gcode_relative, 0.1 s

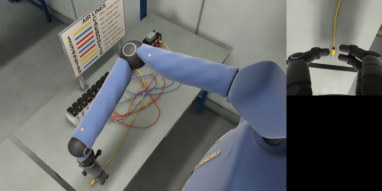R 572 267 906, 0 1 -100, -99 -13 0, 23, tips 0 -24 159, 15 22 160, -15 22 160. Base. Camera 125 410 2230, 36 -42 -83, -76 -65 0

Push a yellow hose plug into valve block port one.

G91 G1 X-0.8 Y2.6 Z-10.1 A0.0 B0.0 C0.0 S24.0
